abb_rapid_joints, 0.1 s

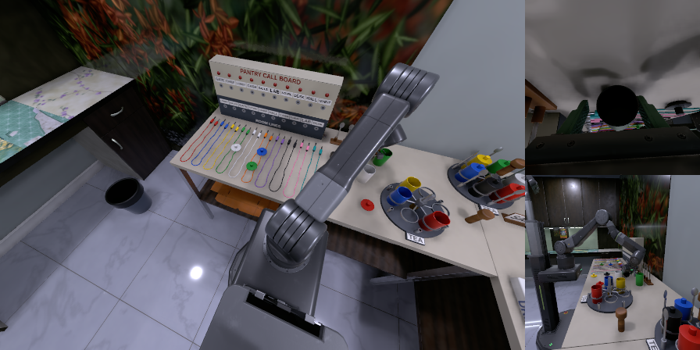R joints 22 67 58 35 85 42, 581 -135 23, -16 68 -72, -97 -23 0, 76. Torso joints 469. Base. Camera -101 25 699, 53 21 -82, 37 -93 0
MoveAbsJ [22.2,67.2,57.8,34.6,85.4,41.9], vmax, fine, tool0;
g_MoveTo 75.8;
Set_torso [468.7];
Set_base [0.0,0.0,0.0];

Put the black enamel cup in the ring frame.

MoveAbsJ [23.7,69.7,54.5,37.6,90.9,41.1], vmax, fine, tool0;
Set_base [-0.2,0.0,0.0];
